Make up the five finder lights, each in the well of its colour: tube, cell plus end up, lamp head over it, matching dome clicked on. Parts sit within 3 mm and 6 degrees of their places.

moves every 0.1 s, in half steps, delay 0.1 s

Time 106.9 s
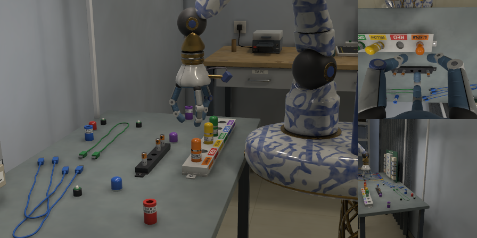C516 R503585550501600501429501430047t500469646i528516646m472516647e566472552

R463502394e469514449
R463502394e471518445
R464502392e471520445
R463502394
R463502394
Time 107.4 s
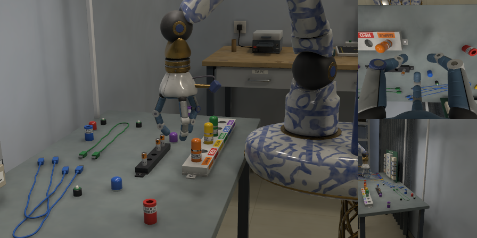C516 R493585523501600501429501430047t500469646i528516646m472516647e558476539

R463502394
R463502394
R465506395
R464516397
R466528402498500504500
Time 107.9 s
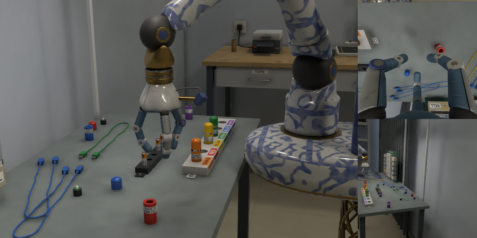C516 R483586492501600501429502430047t500469646i528516646m472516647e547487522

R471552417e468554441
R477572434e468556446
R485572462497498501500e474546463
R493560486
R498536499
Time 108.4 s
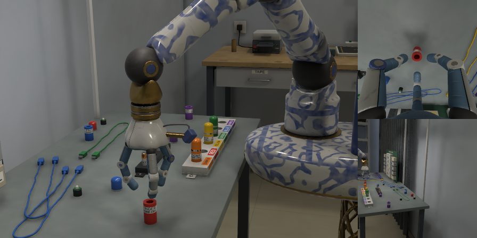C516 R478601477500600501429501429047t500469646i528516646m472516647e541498511

hold
hold
hold
hold
R501516503t500502500i498499500m503499500
